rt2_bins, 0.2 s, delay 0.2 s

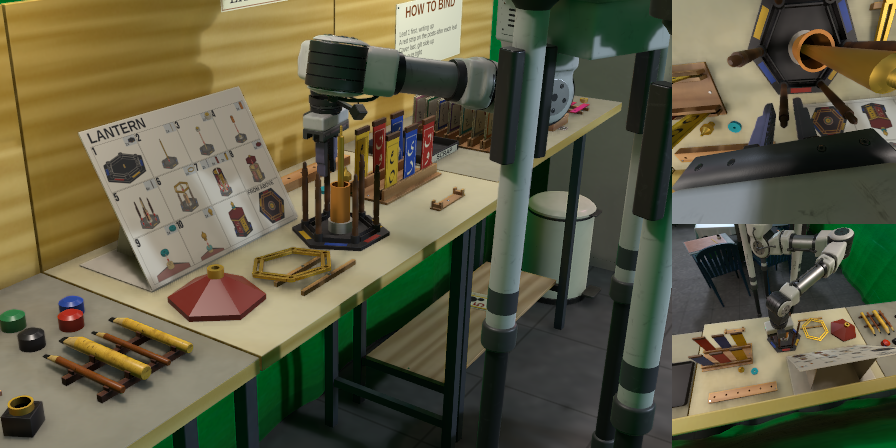R 633 171 117, 0 0 -100, -50 87 0, 26. Base. Camera -784 1062 677, 78 -50 -38, -54 -84 0

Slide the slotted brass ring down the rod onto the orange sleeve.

0 127 130 148 127 128 125 195 128 128 128
